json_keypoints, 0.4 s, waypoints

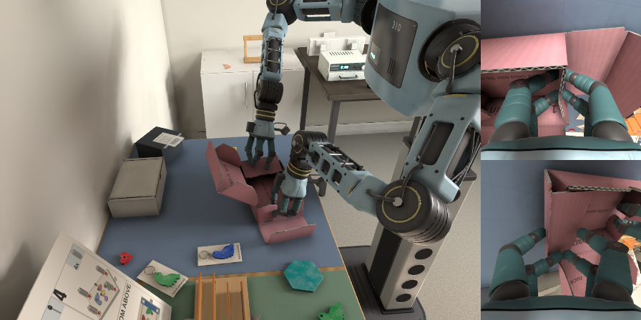R 417 -61 69, 22 45 -87, -33 87 36, 42, tips 19 -28 132, 19 31 131, -19 11 127, -19 -4 124. L 370 111 29, 28 3 -96, -11 99 0, 0, tips 18 6 129, 19 -8 128, -19 -7 127, -19 8 127. Base. Camera 507 771 690, -4 -81 -59, -100 6 -2
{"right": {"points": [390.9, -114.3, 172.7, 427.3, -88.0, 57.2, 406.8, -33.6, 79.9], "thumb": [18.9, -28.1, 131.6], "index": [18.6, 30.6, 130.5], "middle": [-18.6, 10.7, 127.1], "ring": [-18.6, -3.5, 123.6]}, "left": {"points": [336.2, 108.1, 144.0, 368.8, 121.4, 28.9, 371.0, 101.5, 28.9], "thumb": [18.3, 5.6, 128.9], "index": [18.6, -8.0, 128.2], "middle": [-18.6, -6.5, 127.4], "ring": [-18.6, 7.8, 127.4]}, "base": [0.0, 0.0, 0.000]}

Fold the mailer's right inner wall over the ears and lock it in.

{"right": {"points": [393.0, -114.7, 172.0, 425.4, -79.3, 60.0, 411.5, -42.3, 75.7], "thumb": [19.0, -22.7, 130.9], "index": [18.6, 25.2, 130.5], "middle": [-18.6, 9.9, 126.7], "ring": [-18.6, -19.8, 131.5]}, "left": {"points": [336.8, 108.4, 141.8, 369.0, 121.7, 26.6, 371.2, 101.8, 26.6], "thumb": [18.8, -5.9, 123.3], "index": [18.6, 9.0, 120.2], "middle": [-18.6, 5.7, 120.8], "ring": [-18.6, -4.3, 122.3]}, "base": [0.0, 0.1, 0.001]}
